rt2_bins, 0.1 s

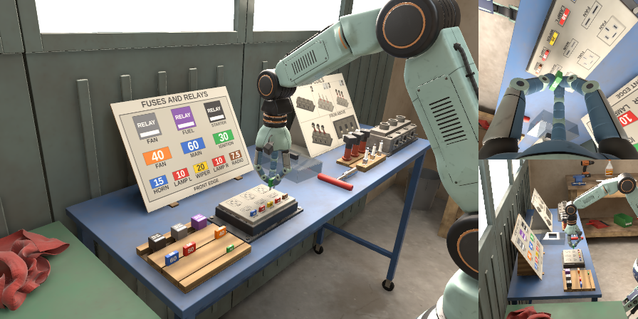R 435 -166 96, -3 1 -100, 97 -26 -4, 3, tips 0 -14 146, 5 5 144, -5 5 144. Base. Camera 107 652 507, 43 -82 -38, -88 -48 4

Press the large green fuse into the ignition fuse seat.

0 128 127 128 128 128 128 235 128 128 128 128 128 128 128 128 128 128 128 128
